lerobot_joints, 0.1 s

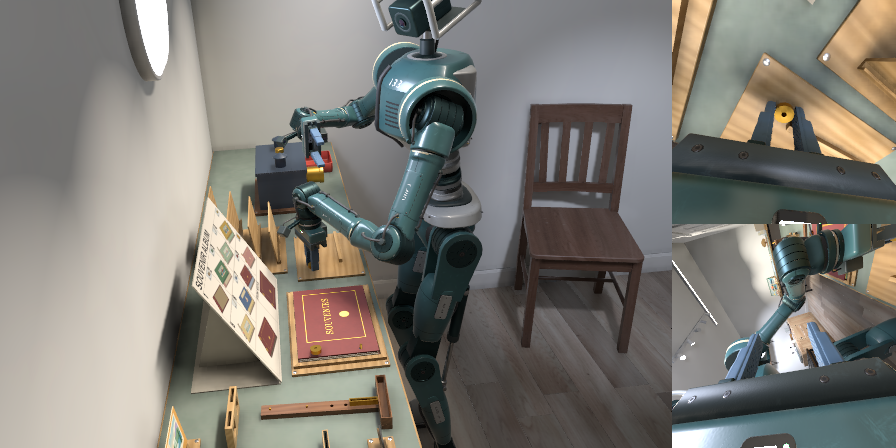R joints 24 49 -37 122 -56 57 24, 317 -44 281, -19 97 -16, 1 -16 -99, 60. L joints 24 24 -51 105 34 -100 75, 364 104 15, 0 -1 -100, 36 -93 1, 24. Torso joints 495. Base. Camera 402 1633 909, -6 -89 -45, -99 9 -5
{"right_j1.pos": 24.0, "right_j2.pos": 49.2, "right_j3.pos": -36.9, "right_j4.pos": 121.6, "right_j5.pos": -56.0, "right_j6.pos": 56.9, "right_j7.pos": 24.2, "right_grip.pos": 54, "left_j1.pos": 24.2, "left_j2.pos": 23.7, "left_j3.pos": -51.2, "left_j4.pos": 104.9, "left_j5.pos": 34.5, "left_j6.pos": -100.5, "left_j7.pos": 74.8, "left_grip.pos": 21, "t1.pos": 495.5, "forward.pos": 0.0, "left.pos": 0.0, "turn_left.pos": 0.0}

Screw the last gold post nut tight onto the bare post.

{"right_j1.pos": 24.0, "right_j2.pos": 49.2, "right_j3.pos": -36.9, "right_j4.pos": 121.6, "right_j5.pos": -56.0, "right_j6.pos": 56.9, "right_j7.pos": 24.2, "right_grip.pos": 54, "left_j1.pos": 24.4, "left_j2.pos": 23.7, "left_j3.pos": -50.9, "left_j4.pos": 105.5, "left_j5.pos": 34.8, "left_j6.pos": -101.3, "left_j7.pos": 75.1, "left_grip.pos": 0, "t1.pos": 495.5, "forward.pos": 0.0, "left.pos": 0.0, "turn_left.pos": 0.0}
